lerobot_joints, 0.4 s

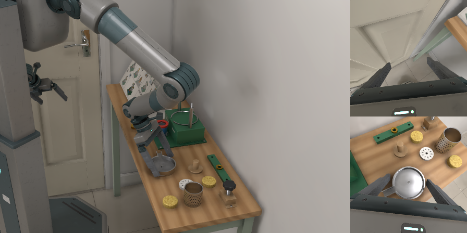R joints 15 66 -89 118 7 -83 -21, 223 -497 23, 12 -49 -86, -97 -24 0, 128. L joints -31 28 -23 114 -18 -48 -101, 317 284 -12, 58 6 -81, 47 -84 27, 128. Torso joints 930. Base. Camera -865 -1281 1059, 71 48 -52, 59 -81 5
{"right_j1.pos": 15.0, "right_j2.pos": 65.9, "right_j3.pos": -88.8, "right_j4.pos": 118.5, "right_j5.pos": 6.6, "right_j6.pos": -82.5, "right_j7.pos": -21.0, "right_grip.pos": 100, "left_j1.pos": -31.4, "left_j2.pos": 27.9, "left_j3.pos": -22.7, "left_j4.pos": 114.1, "left_j5.pos": -18.3, "left_j6.pos": -48.3, "left_j7.pos": -100.8, "left_grip.pos": 100, "t1.pos": 929.8, "forward.pos": 0.0, "left.pos": 0.0, "turn_left.pos": 0.0}

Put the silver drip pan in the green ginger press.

{"right_j1.pos": 15.2, "right_j2.pos": 66.5, "right_j3.pos": -88.7, "right_j4.pos": 119.7, "right_j5.pos": 7.1, "right_j6.pos": -83.0, "right_j7.pos": -21.5, "right_grip.pos": 81, "left_j1.pos": -31.4, "left_j2.pos": 27.9, "left_j3.pos": -22.7, "left_j4.pos": 114.1, "left_j5.pos": -18.3, "left_j6.pos": -48.3, "left_j7.pos": -100.8, "left_grip.pos": 100, "t1.pos": 929.9, "forward.pos": 0.0, "left.pos": 0.1, "turn_left.pos": 0.0}
